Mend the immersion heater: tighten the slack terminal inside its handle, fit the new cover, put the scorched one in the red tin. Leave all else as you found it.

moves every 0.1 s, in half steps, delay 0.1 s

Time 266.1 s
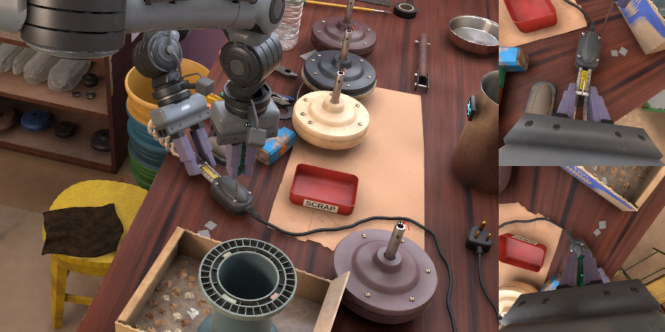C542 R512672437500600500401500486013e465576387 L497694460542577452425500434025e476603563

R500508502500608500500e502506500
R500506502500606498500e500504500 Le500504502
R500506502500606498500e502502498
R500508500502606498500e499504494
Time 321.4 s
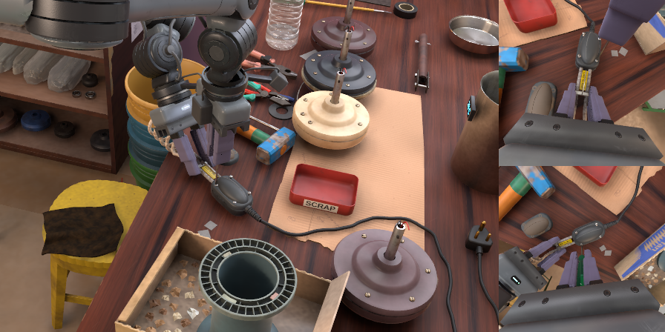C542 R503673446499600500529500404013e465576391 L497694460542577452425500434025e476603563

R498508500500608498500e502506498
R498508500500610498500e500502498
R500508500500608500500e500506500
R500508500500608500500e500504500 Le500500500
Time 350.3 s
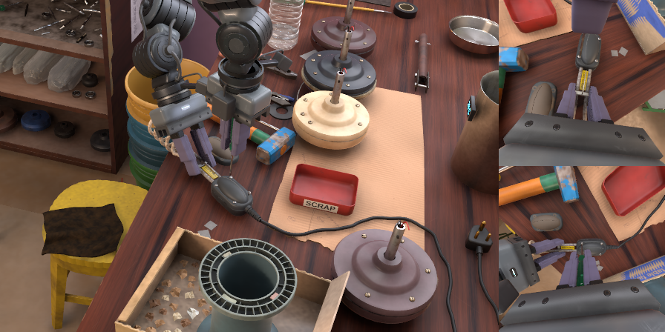C542 R509672451500600500583500445013e465567402 L497694460542577452425500434025e476603563

R502500502500394500500e500500500
R500500500500394500500e500500500
R500500500500402500500e500498500
R502506500500440500500
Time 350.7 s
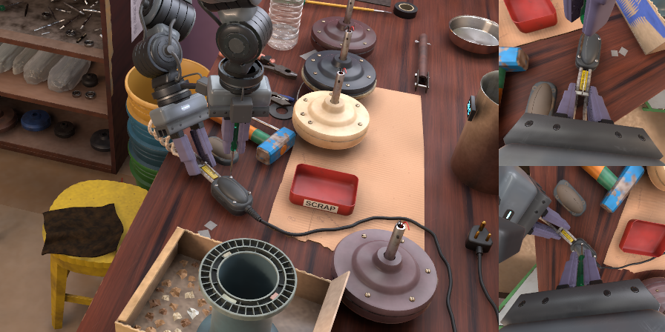C542 R509672452500600500595500532013e465566403 L497694460542577452425500434025e476603563

R500512500500488500500
R500510500500542500500
R500508500500586500500
R498508498500604500500
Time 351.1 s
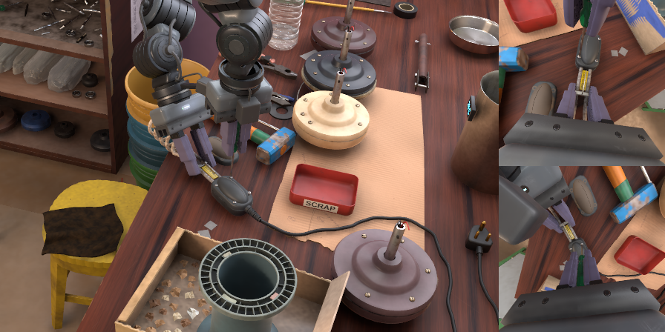C542 R510673452500600500594500535013e465568403 L497694460542577452425500434025e476603563

R498508498500608500500
R498508498500610500500e503526490
R498508500500610500500
R498508500500608500500
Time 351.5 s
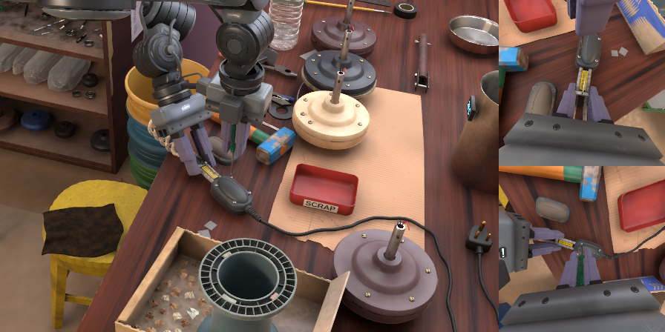C542 R510673452500600500590500457013e466574400 L497694460542577452425500434025e476603563

R498508500500608500500e501522494
R498508500502610500500e501508494
R498508500500610498500e497506496
R498508500500610500500e500502500
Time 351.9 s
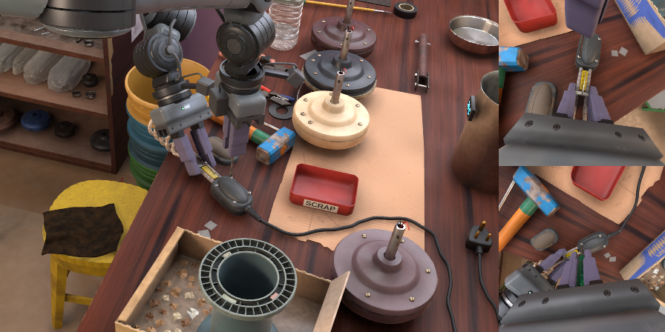C542 R509673452500600500531500405013e466577399 L497694460542577452425500434025e476603563

R498508500500608500500e498508498
R498508500500608500500e502508500
R498508500500610500500e498508498
R498508500500610500500e500506500
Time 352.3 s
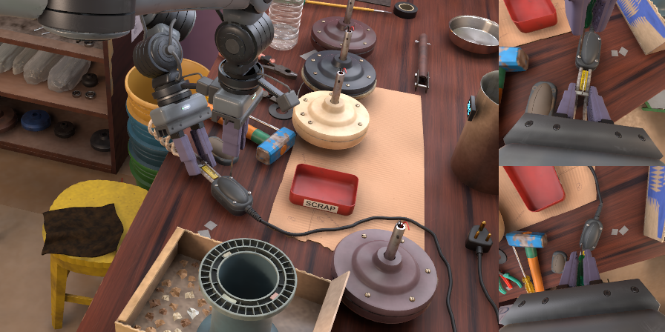C542 R509673452500600500443500418013e466578399 L497694460542577452425500434025e476603563

R498508498500608500500e498502498
R500508498500608500500e498506498
R500508498500610500500e502504502
R500508498500610500500e502502502
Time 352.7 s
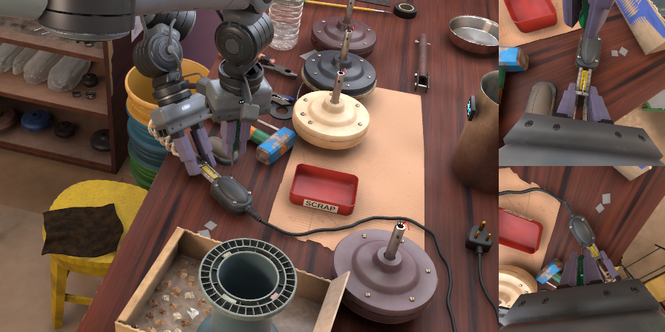C542 R509673452500600500401500485013e466578399 L497694460542577452425500434025e476603563

R498508498500608500500e500504498
R498508498500608500500e497506496
R498508498500610500500e502506500
R498508498500610500500e500502500
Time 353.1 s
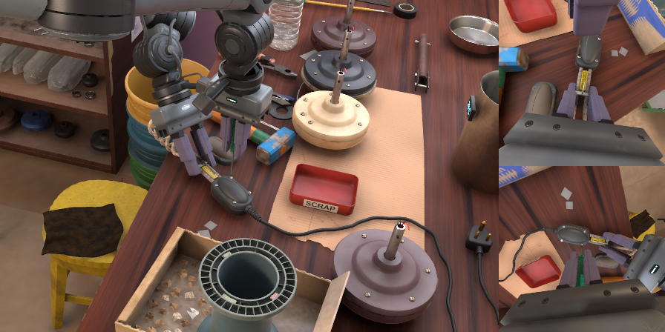C542 R510673452500600500421500562013e466578398 L497694460542577452425500434025e476603563

R498508498500602500500e500504500
R498508498500564502500
R498508498500524502500
hold
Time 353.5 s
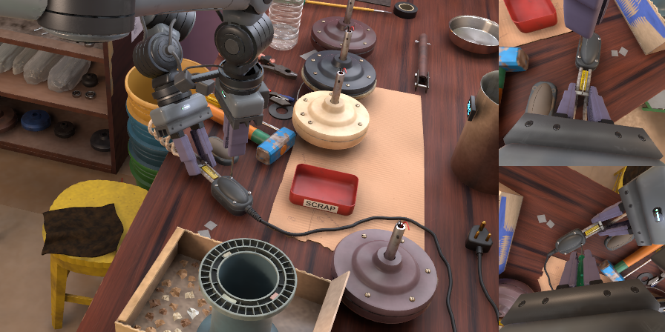C542 R510673452500600500467500594013e466578398 L497694460542577452425500434025e476603563

hold
R498500498
R498496498500494500500
R500494500500456500500
